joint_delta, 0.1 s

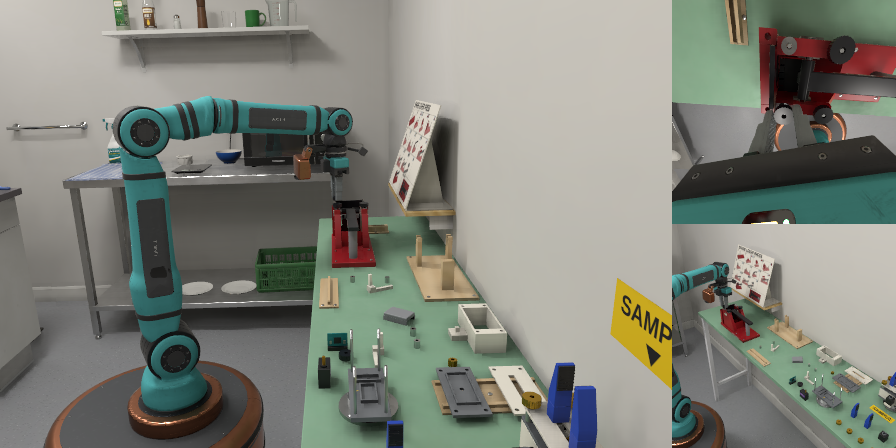R joints -39 -5 101 0 84 -169, 481 345 150, 0 0 -100, 47 -88 0, 25. Camera 761 -1204 490, -17 95 -26, 98 17 -3

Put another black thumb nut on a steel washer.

R500500506500494500475
